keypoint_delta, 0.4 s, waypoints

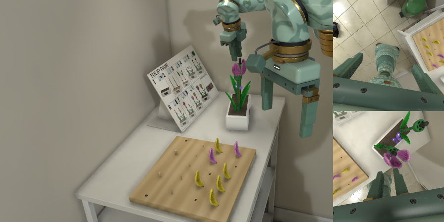R 230 473 1301, 16 98 15, 67 -22 71, 22. L 197 345 587, 0 100 0, -33 0 94, 110. Base. Camera 817, -5 47 88, 100 10 0

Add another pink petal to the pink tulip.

R471547417494502496452501526 L500500500 B500500500
